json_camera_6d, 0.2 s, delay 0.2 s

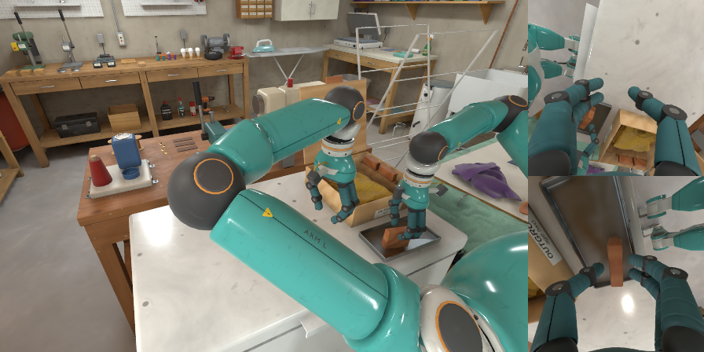R 358 136 732, 1 84 54, 15 53 -84, 34, tips 0 -26 145, 12 25 146, -12 25 147. L 144 75 623, 1 85 53, -67 -38 63, 34, tips 0 26 146, 12 -25 146, -12 -25 147. Base. Camera 1424, 0 -85 -53
{"right": {"position": [0.358, 0.136, 0.732], "rotation": [0.989, -0.085, 0.120, 0.147, 0.529, -0.836], "gripper": 0.034, "thumb": [0.000, -0.026, 0.145], "index": [0.012, 0.025, 0.146], "middle": [-0.012, 0.025, 0.147]}, "left": {"position": [0.144, 0.075, 0.623], "rotation": [-0.741, 0.363, -0.565, -0.672, -0.385, 0.633], "gripper": 0.034, "thumb": [0.000, 0.026, 0.146], "index": [0.012, -0.025, 0.146], "middle": [-0.012, -0.025, 0.147]}, "base": [0.000, 0.000, 0.000]}

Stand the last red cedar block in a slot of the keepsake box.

{"right": {"position": [0.358, 0.143, 0.736], "rotation": [0.989, -0.085, 0.120, 0.147, 0.529, -0.836], "gripper": 0.034, "thumb": [0.000, -0.026, 0.145], "index": [0.012, 0.025, 0.146], "middle": [-0.012, 0.025, 0.147]}, "left": {"position": [0.144, 0.075, 0.623], "rotation": [-0.741, 0.363, -0.565, -0.672, -0.385, 0.633], "gripper": 0.034, "thumb": [0.000, 0.026, 0.146], "index": [0.012, -0.026, 0.147], "middle": [-0.012, -0.025, 0.147]}, "base": [0.000, 0.000, 0.000]}
